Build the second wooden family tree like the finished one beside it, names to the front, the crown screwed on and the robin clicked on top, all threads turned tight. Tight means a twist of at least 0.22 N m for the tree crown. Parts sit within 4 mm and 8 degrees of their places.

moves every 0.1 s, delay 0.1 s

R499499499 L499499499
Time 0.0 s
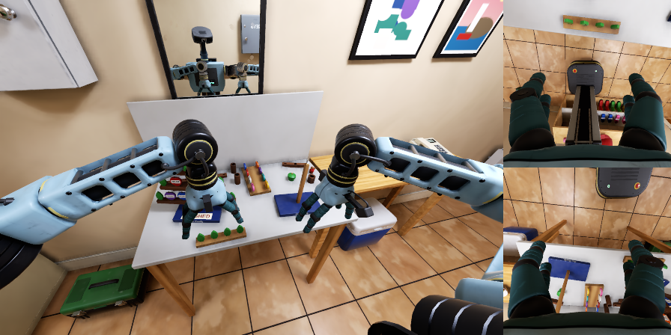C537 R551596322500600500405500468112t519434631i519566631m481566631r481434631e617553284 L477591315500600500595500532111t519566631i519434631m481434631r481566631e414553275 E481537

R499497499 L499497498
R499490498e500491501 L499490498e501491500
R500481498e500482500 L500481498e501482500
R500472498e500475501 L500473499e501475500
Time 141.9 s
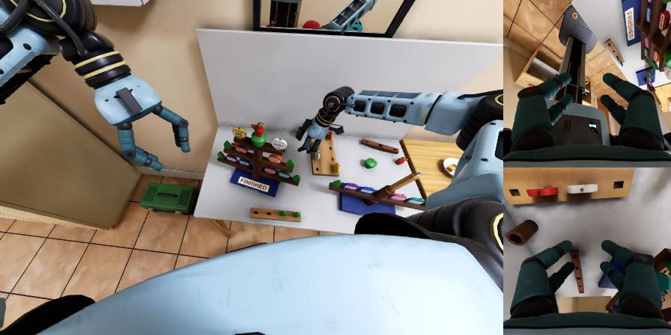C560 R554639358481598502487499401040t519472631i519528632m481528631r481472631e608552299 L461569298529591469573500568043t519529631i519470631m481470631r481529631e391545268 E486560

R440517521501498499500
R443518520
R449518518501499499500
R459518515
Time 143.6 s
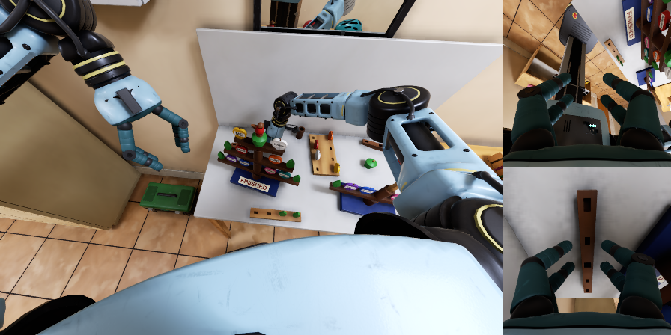C560 R522653370483598502490500400040t519472631i519528632m481528631r481472631e577563317 L461569298529591469573500568043t519529631i519470631m481470631r481529631e391545268 E486560

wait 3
R501502499
R501505499
R501510499
R500513499
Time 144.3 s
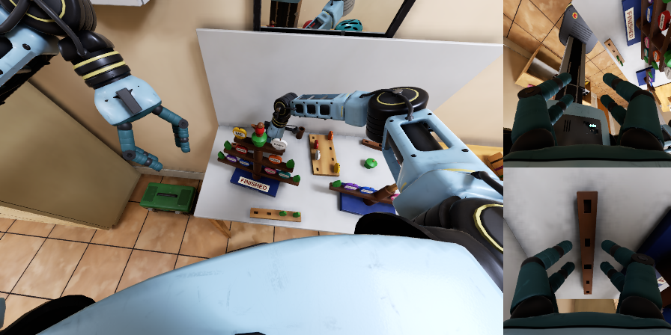C560 R523654370483598501490500400040t519472631i519528632m481528631r481472631e576564317 L461569298529591469573500568043t519529631i519470631m481470631r481529631e391545268 E486560

R500515499
R500515498
R501512499
R501509499
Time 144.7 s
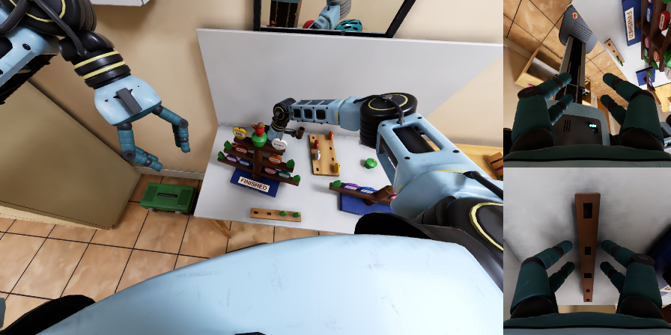C560 R523659370483598501490500400040t519472631i519528632m481528631r481472631e574567317 L461569298529591469573500568043t519529631i519470631m481470631r481529631e391545268 E486560

hold
hold
hold
Rt500512500i500488500m500488500r500512500
Rt500507498i500489497m500489497r500511497
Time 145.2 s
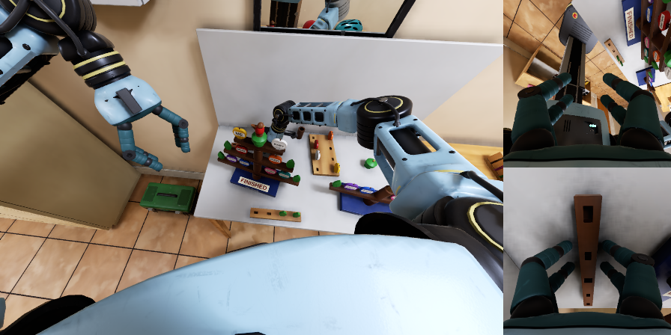C560 R523661370483598502490500400039t519472631i519527632m481528631r481473631e573568316 L461569298529591469573500568043t519529631i519470631m481470631r481529631e391545268 E486560

Rt500516495i500474491m500475491r500525491
Rt500524489i500463480m500464481r500536481
Rt500525488i500464479m500464479r500536479
Rt500524489m500465480
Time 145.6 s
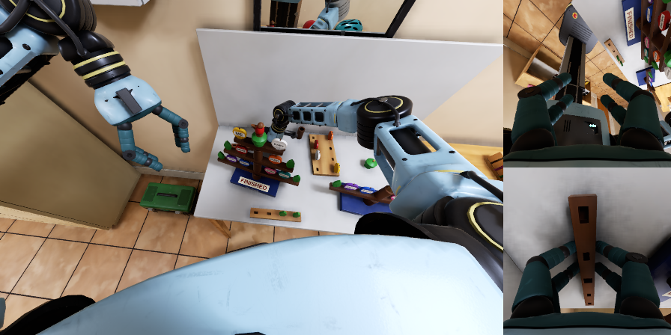C560 R523661370483598502490500400017t519482629i519516629m481517629r481483629e573568316 L461569298529591469573500568043t519529631i519470631m481470631r481529631e391545268 E486560

R500497498
R500494498
R500489499
R500483499e502488503
R500482499e503487502
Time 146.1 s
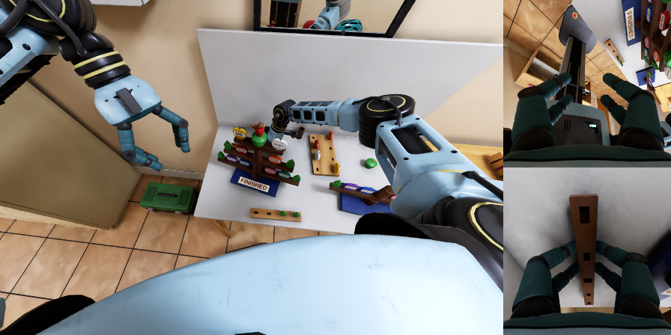C560 R523660370483598502490500400017t519482629i519516629m481517629r481483629e574567316 L461569298529591469573500568043t519529631i519470631m481470631r481529631e391545267 E486560

R500484499e502490502
R500489498e501496501
hold
hold
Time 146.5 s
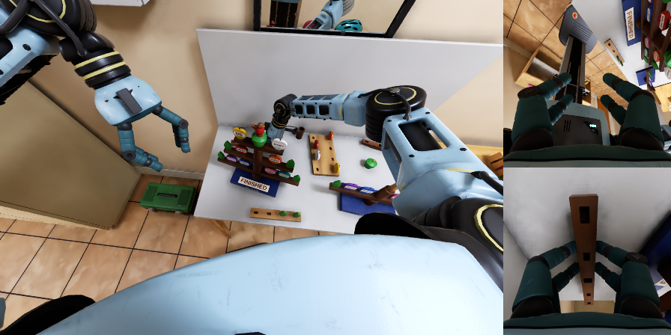C560 R523654370483598502490500400017t519482629i519516629m481517629r481483629e576563317 L461569298529591469573500568043t519529631i519470631m481470631r481529631e391545268 E486560

hold
R501493499500498502500
R503485499500496504500
R505472499500493507500
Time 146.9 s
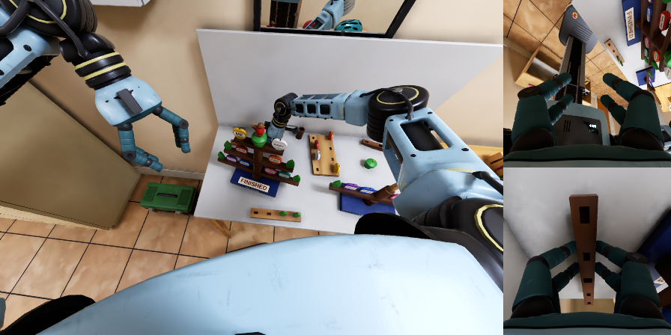C560 R523652369481598501493500400017t519482629i519516629m481517629r481483629e578562317 L461569298529591469573500568043t519529631i519470631m481470631r481529631e391545267 E486560

R506460498501490510500
R508448498501486513500
R509441499501483515500
R510436499500482517500
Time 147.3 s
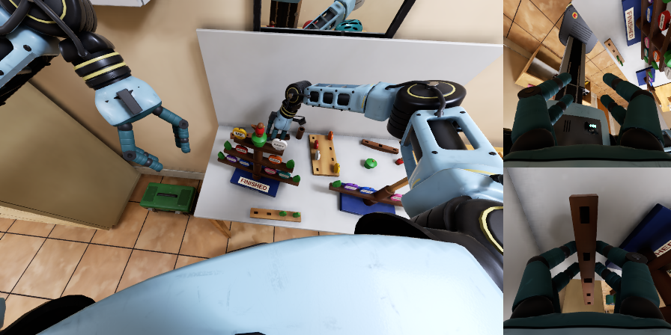C560 R525635369467594498508501400017t519482629i519516629m481517629r481483629e588557313 L461569298529591469573500568043t519529631i519470631m481470631r481529631e391545267 E486560

R510434499501482517500
R509434499501481517500
R509434498502480517500
R508435495503478516500
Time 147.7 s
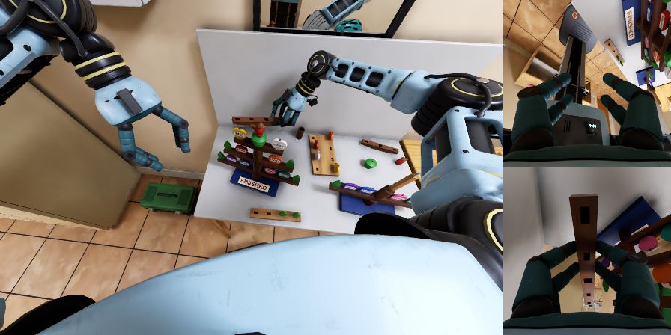C560 R528612369450586490530507405017t519482629i519516629m481517629r481483629e596553310 L461569298529591469573500568043t519529631i519470631m481470631r481529631e391545268 E486560

R507437490504474515500
R506440485507469513500
R506444480510464511500
R510454475513460508500e498485501
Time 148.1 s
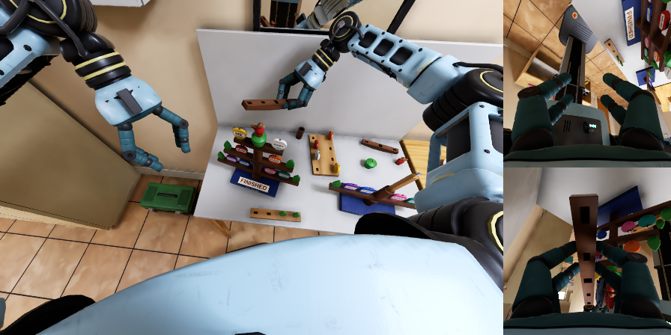C560 R531590364442578477560521423017t519482629i519516629m481517629r481483629e597549308 L461569298529591469573500568043t519529631i519470631m481470631r481529631e391545267 E486560

R517464472516458505500e502488499
R528478472518457503500e508491494
R538488473520457502500
R546498474522457501500
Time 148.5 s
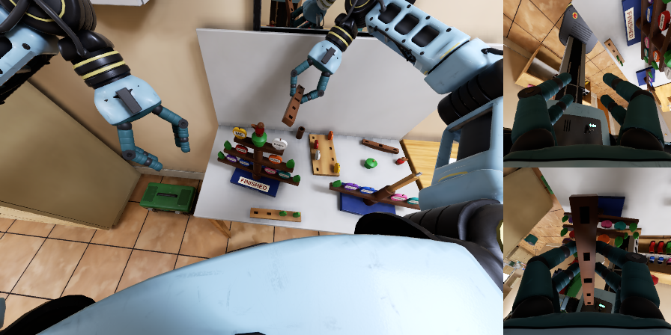C560 R538580356452581467586536463017t519482629i519516629m481517630r481483629e600546307 L461568298529591469573500568043t519529631i519470631m481470631r481529631e391545268 E486560

R550502474523457501500
R552505474523458501500
R552505474523458502500
R552505474523458502500
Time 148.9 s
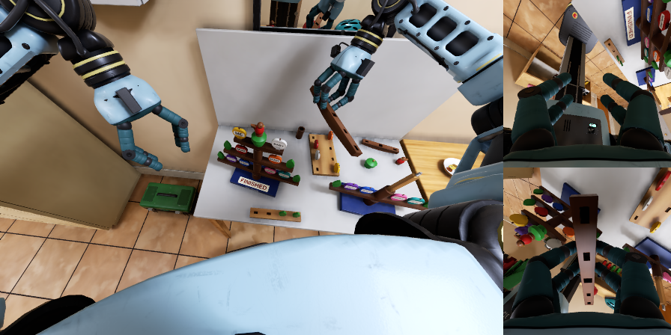C560 R556581347467590471589540522017t519483629i519516630m481517630r481483629e609546298 L461568298529591469573500568043t519529631i519470631m481470631r481529631e391545268 E486560

R552505474523458502500
R552506473522459502500
R551506471520461501500
R548506466517465497500
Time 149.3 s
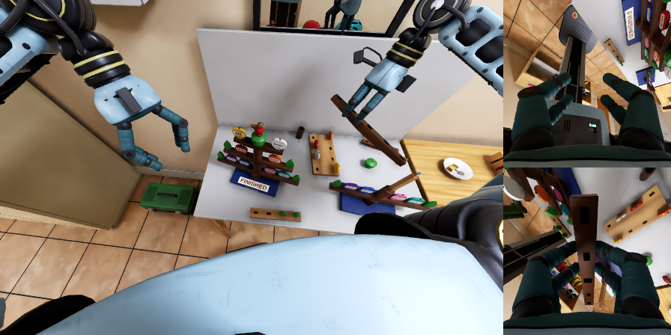C560 R575584339475596484563529572017t519483629i519516630m481517630r481483629e620547282 L461568298529591469573500568043t519529631i519470631m481470631r481529631e391545268 E486560

R545506461513471491500
R541506455508478485500
R537506451504485480500e507505453
R532508451502490479500e503503455
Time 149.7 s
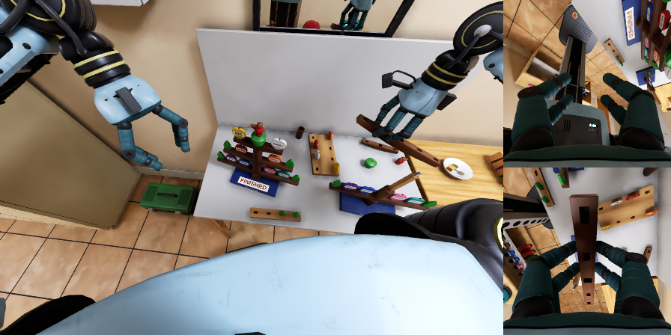C560 R593586323494600494535508593017t519483629i519516630m481517630r481483629e626549258 L461568298529591469573500568043t519529631i519470631m481470631r481529631e391545268 E486560

R528510455501493479500e499493456
R522511464500495483500e498486462
R516511473499496487500e497484472
R508510484e497486485
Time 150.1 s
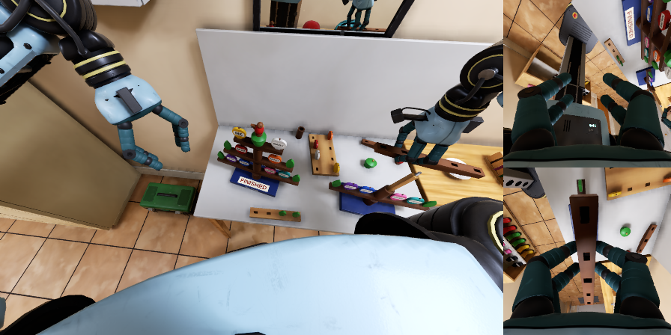C560 R603591310516599496528500596017t519483629i519516630m481517630r481483629e626546243 L461569299529591469573500568043t519529631i519470631m481470631r481529631e391545268 E486560

R503508492500499497500e498491491
R501504497e499495496
R500501498500500499500e500497499
hold
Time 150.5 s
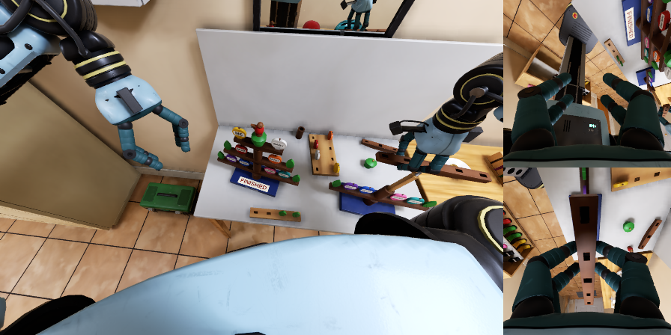C560 R604593308519598496527499596017t519483629i519516630m481517630r481483629e625543240 L461569299529591469573500568043t519529631i519470631m481470631r481529631e391545268 E486560

hold
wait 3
R499500499
R498500499
hold
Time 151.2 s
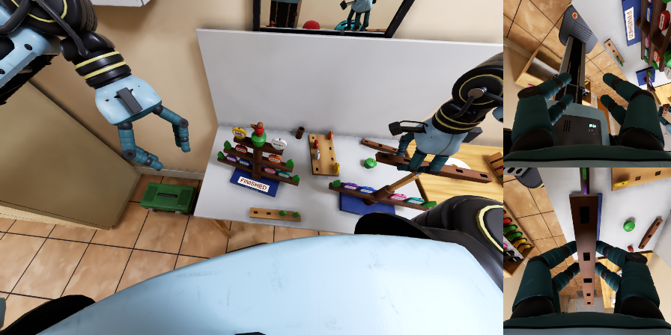C560 R604593308519598495527499596017t519483629i519516630m481517630r481483629e625543241 L461569299529591469573500568043t519529631i519470631m481470631r481529631e391545268 E486560

hold
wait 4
R500500498
R500503498
R500507498
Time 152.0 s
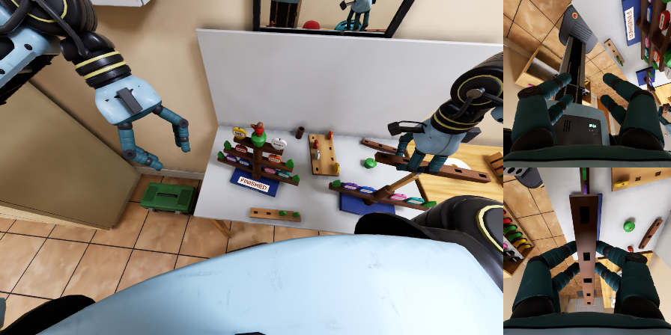C560 R604594308519598495527499596017t519483629i519516630m481517630r481483629e625543241 L461569299529591469573500568043t519529631i519470631m481470631r481529631e391545268 E486560

R499511498
R499515498
R499517498
R500519498
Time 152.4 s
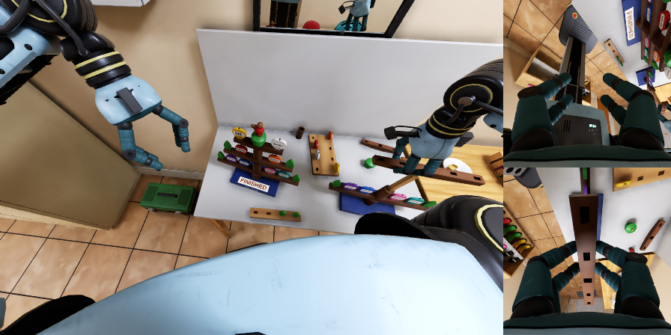C560 R604597307519598495527499596017t519483629i519516630m481517630r481483629e625543240 L461569299529591469573500568043t519529631i519470631m481470631r481529631e391545268 E486560

R500521498t500523490m500465479
R499524499
R499526499
R499528499e502503504
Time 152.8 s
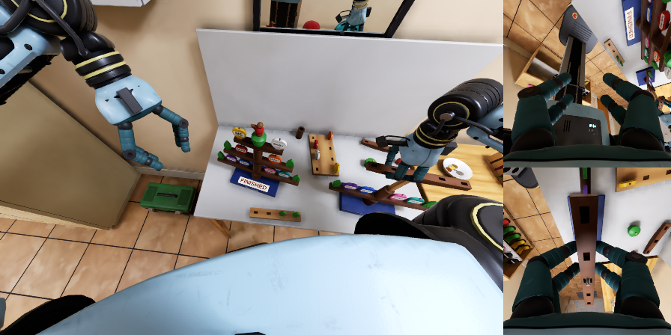C560 R604606307519598495527500596017t519483629i519516630m481517630r481483629e625542241 L461569299529591469573500568043t519529631i519470631m481470631r481529631e391545268 E486560

R500528498
R499528499
R499527498
R499525499
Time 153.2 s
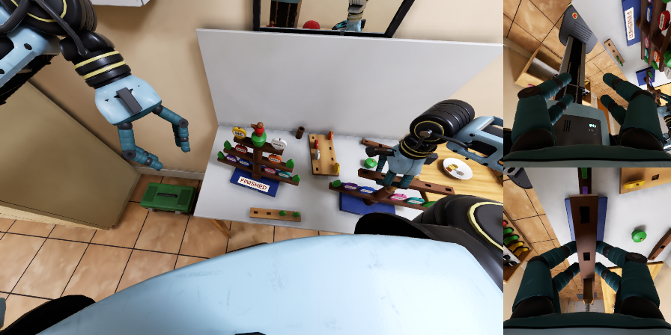C560 R604616307519598495528500596017t519483629i519516630m481517630r481483629e626542243 L461569299529591469573500568043t519529631i519470631m481470631r481529631e391545268 E486560

R500521499
R500515499
R499508498
R499503498
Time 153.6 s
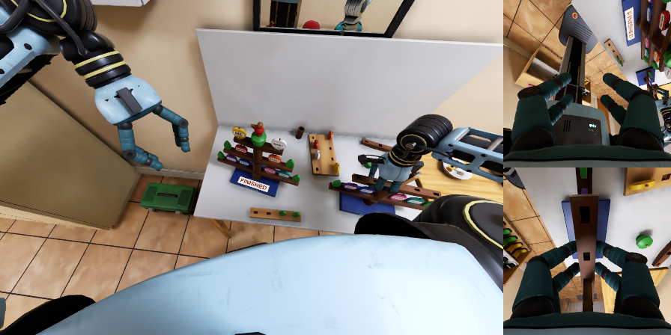C560 R604625307519598495527500596017t519483629i519516630m481517630r481483629e626542247 L461569299529591469573500568043t519529631i519470631m481470631r481529631e391545268 E486560

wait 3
R499499499t500512496i500481492m500480492r500520492
Rt500499500i500499500m500501500r500501500
Rt500498500i500502500m500502500r500498500
Rt500496500i500504500m500504500r500496500
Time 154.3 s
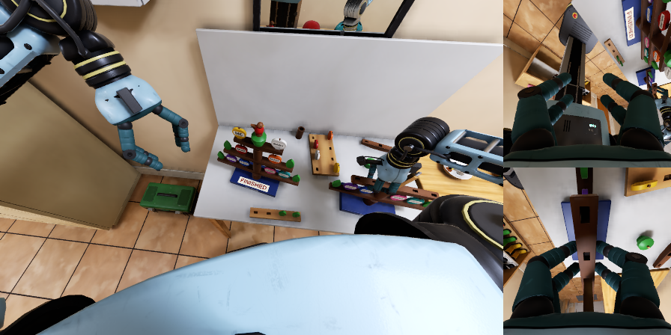C560 R604626307519598495527499596019t519482630i519517630m481518630r481483630e626542247 L461569299529591469573500568043t519529631i519470631m481470631r481529631e391545268 E486560

hold
hold
Rt500499500i500503500m500503500r500497500
Rt500498501i500504501m500503501r500497501
R499498499t500497501i500504501m500503501r500497501
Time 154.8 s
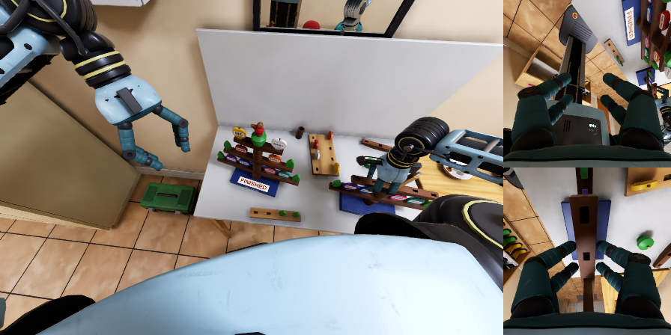C560 R604626307519598495527499596027t519478630i519521630m481522630r481478630e626542247 L461569299529591469573500568043t519529631i519470631m481470631r481529631e391545268 E486560

R499494499r500497501
R498488500500503500500t500492500i500508500m500508500r500492500
R495482501500509500500t500493500i500508500r500492500
R490477503500517499500m500506500
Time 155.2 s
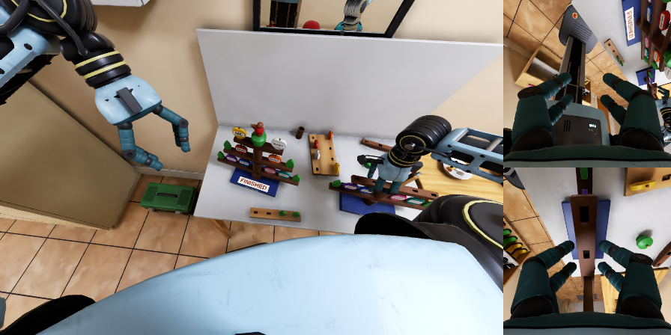C560 R603623307519598495530499596040t519472631i519527631m481528631r481472631e626542247 L461569299529591469573500568043t519529631i519470631m481470631r481529631e391545268 E486560

R485474505500525499500e501508514
R482474509499533499500e501511523
R480478513499540499500
R480484516498544499500
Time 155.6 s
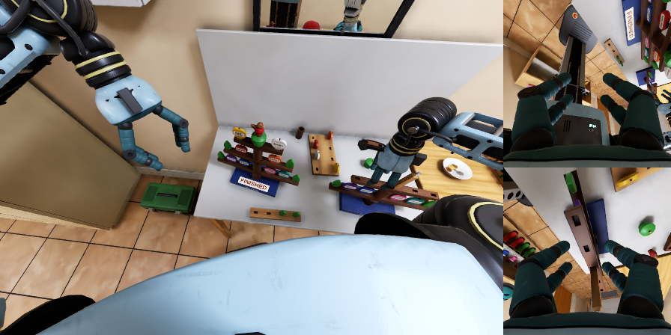C560 R598614310517598488559499580047t519469631i519532631m481531631r481468631e627545253 L461569299529591469573500568043t519529631i519470631m481470631r481529631e391545268 E486560

R481490519498546499500
R483495522497546499500
R485499524497546499500
R486500525498546499500
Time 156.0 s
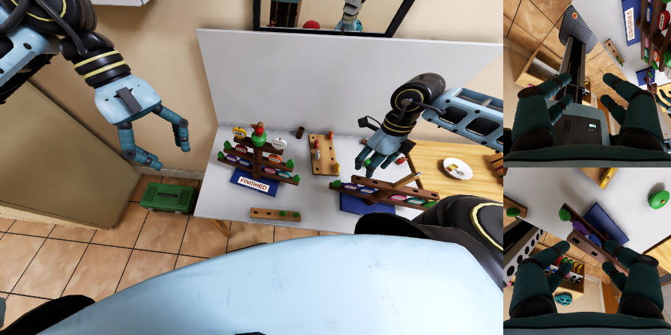C560 R592611317508597477594500535047t519469631i519532631m481531631r481468631e625548266 L461568298529591469573500568043t519529631i519470631m481470631r481529631e391545268 E486560

R487501525498546500500
R487501525498546500500
R487502525498546501500
R486502525498546501500
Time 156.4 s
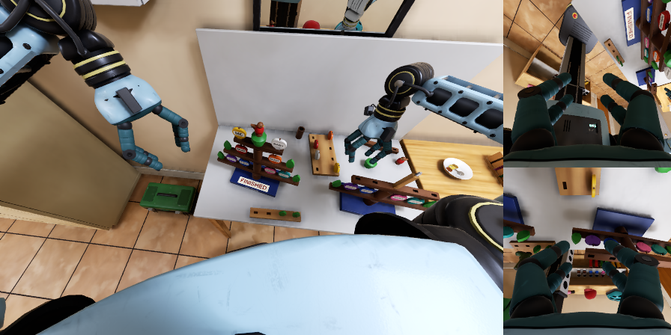C560 R587611327494596473597500478047t519469631i519532631m481531631r481468631e623550274 L461568298529591469573500568043t519529631i519470631m481470631r481529631e391545268 E486560

R487503525498546501500
R487505526499546502500
R487508527499546502500
R487510528499547503500
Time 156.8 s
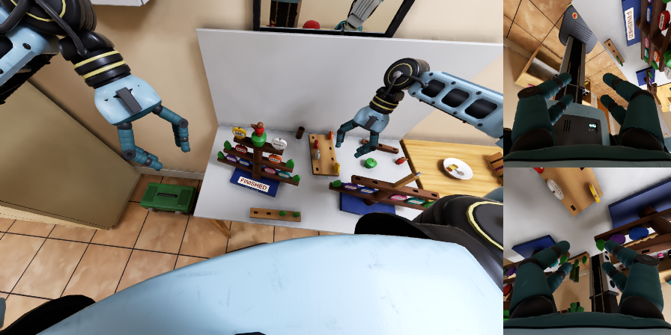C560 R582613337477595479569500428047t519469631i519532631m481531631r481468631e622551278 L461568298529591469573500568043t519529631i519470631m481470631r481529631e391545268 E486560

R487511528499547503500
R487513529500546503500
R486514529501546503500
R486515530501546503500
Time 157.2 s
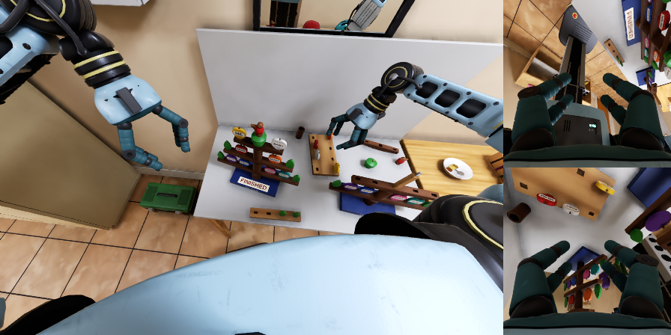C560 R577618348466594494517500402047t519469631i519532631m481531631r481468631e621553280 L461568298529591469573500568043t519529631i519470631m481470631r481529631e391545268 E486560

R486517531501546503500
R485520534502546504500e495503513
R484524536502546504500
R483526539503546503500
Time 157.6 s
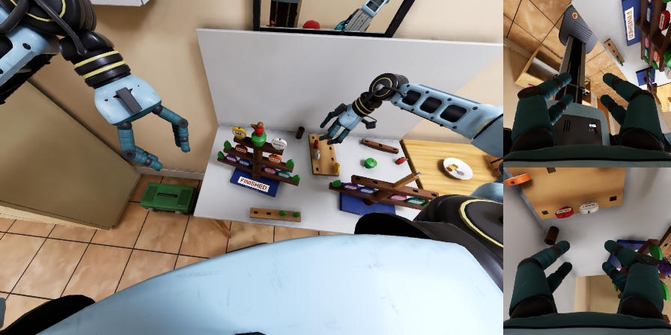C560 R572624359464592512467500406047t519469631i519532631m481531631r481468631e619554283 L461568298529591469573500568043t519529631i519470631m481470631r481529631e391545268 E486560

R483529540503546502500
R483530539504545502500
R483529536504541502500
R485527530504535501500
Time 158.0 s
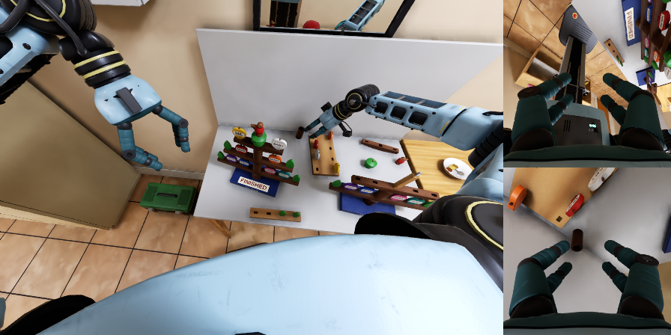C560 R566635376476591535417500444047t519469631i519532631m481531631r481468631e611559294 L461568298529591469573500568043t519529631i519470631m481470631r481529631e391545268 E486560

R488524523503527501500
R493519515503518500500
R497514507
R499507502501503499500
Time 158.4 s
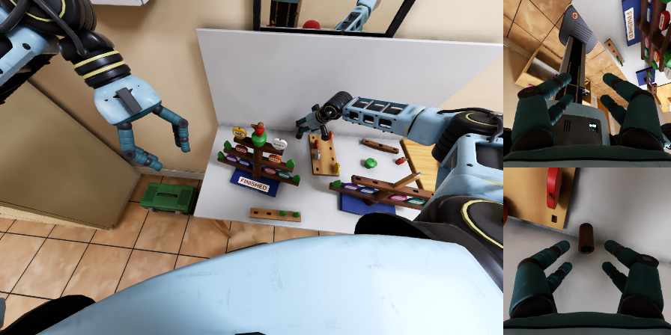C560 R563643384487589543404499472047t519469631i519532631m481531631r481468631e606563300 L461568298529591469573500568043t519529631i519470631m481470631r481529631e391545268 E486560

R499503499
hold
hold
hold
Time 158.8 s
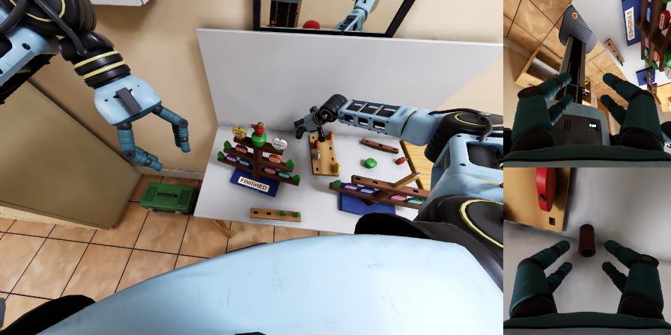C560 R563646385488589544403500474047t519469631i519532631m481531631r481468631e604564301 L461568298529591469573500568043t519529631i519470631m481470631r481529631e391545268 E486560

R500499499
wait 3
R500502499
R500505499
R499510499
R499514498
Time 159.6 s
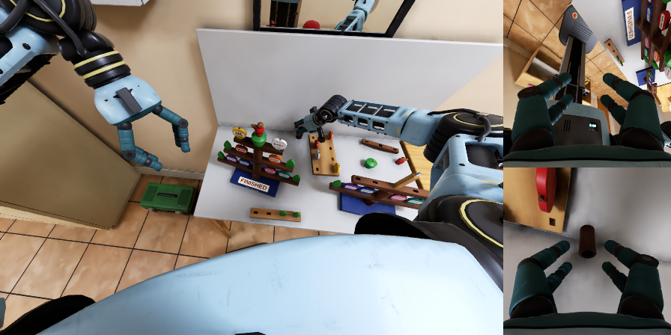C560 R563646385488589544403500474047t519469631i519532631m481531631r481468631e604564301 L461568298529591469573500568043t519529631i519470631m481470631r481529631e391545268 E486560

R500517499
R501517499
R500514498
R499510498
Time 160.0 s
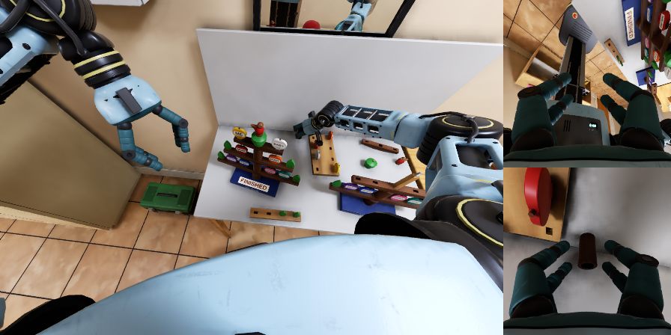C560 R563653385488589543403500474047t519469631i519532631m481531631r481468631e602567302 L461568298529591469573500568043t519529631i519470631m481470631r481529631e391545268 E486560

R500505498
hold
hold
Rt500505500i500494500m500494500r500506500
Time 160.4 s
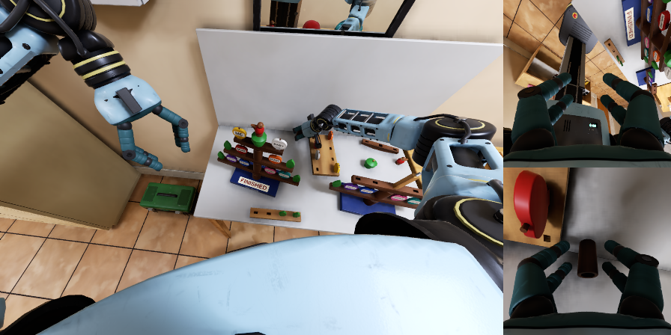C560 R563655385488589544403500474047t519469631i519532631m481531631r481468631e601568302 L461568298529591469573500568043t519529631i519470631m481470631r481529631e391545268 E486560

Rt500502500i500496500m500496500r500504500
Rt500511498i500483496m500483496r500517496
Rt500504500i500495500m500495500r500505500
Rt500504501i500496501m500496501r500503501
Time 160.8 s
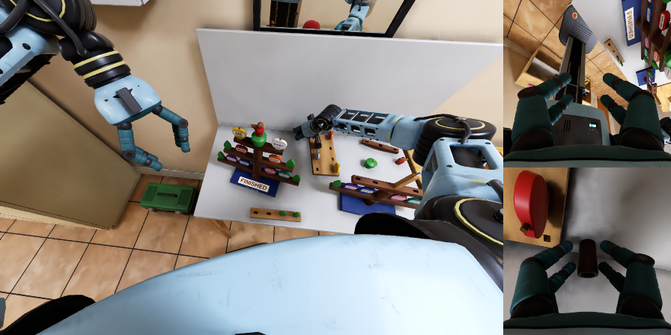C560 R563655385488589544403500474028t519477630i519521629m481522630r481478630e601568302 L461568298529591469573500568043t519529631i519470631m481470631r481529631e391545268 E486560

Ri500502501m500501501r500499501
Rt500509497i500485495m500485495r500515495
Rt500519493i500471487m500471487r500529487
Rt500519492i500471486m500469485r500531485
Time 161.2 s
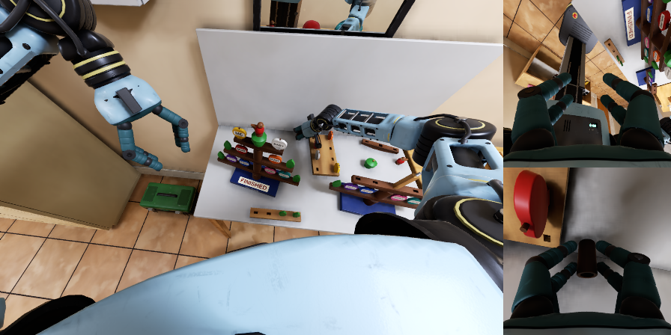C560 R563655385488589544403500474017t519482629i519515629m481521630r481479630e601568302 L461568298529591469573500568043t519529631i519470631m481470631r481529631e391545268 E486560

Rt500508497i500487494m500475489r500525489
Rt500488505i500519508m500501501r500500501
R499496499i500520508
R499491499i500517507r500500502
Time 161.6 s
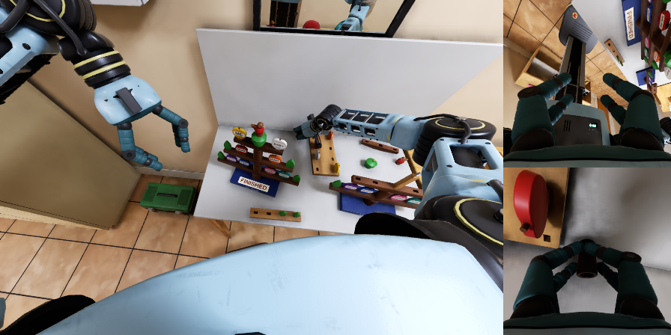C560 R563655385488589544403500474014t519482630i519513629m481522631r481477631e601568302 L461568298529591469573500568043t519529631i519470631m481470631r481529631e391545268 E486560

R500485499m500499501
R500482499i500503501r500502501
R500483499r500503500
R499486499r500503499
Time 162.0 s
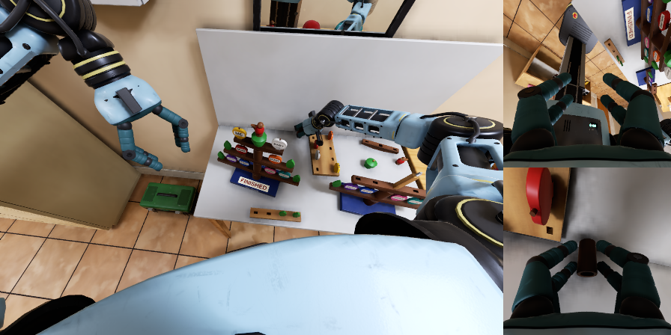C560 R563650385488589544403500474025t519479631i519521631m481523632r481478632e603566301 L461568298529591469573500568043t519529631i519470631m481470631r481529631e391545268 E486560

Rm500498499
R500496499m500497499
Rr500503499
Rm500497499
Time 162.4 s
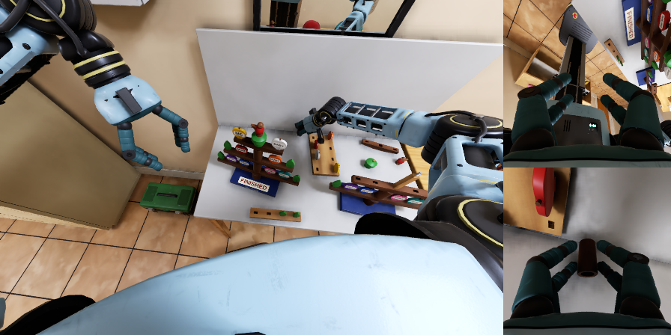C560 R563648385488589544403500474026t519479631i519521631m481523632r481478632e604565301 L461568298529591469573500568043t519529631i519470631m481470631r481529631e391545268 E486560

Rr500503498
R500498498m500496498
R503495495501499500500
R507490492501497500500
R514481486500493500500m500496499r500504499
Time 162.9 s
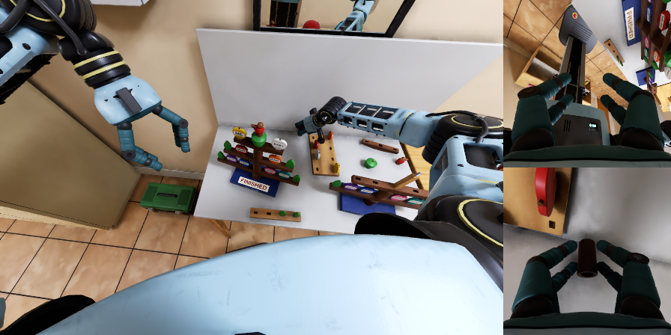C560 R564647384488589544404500473026t519479631i519521631m481522631r481478631e606564299 L461568298529591469573500568043t519529631i519470631m481470631r481529631e391545268 E486560

R521473480500490500500
R527464474500486500500m500496499
R531459469500483500500r500505499
R534457465500480500500m500495499
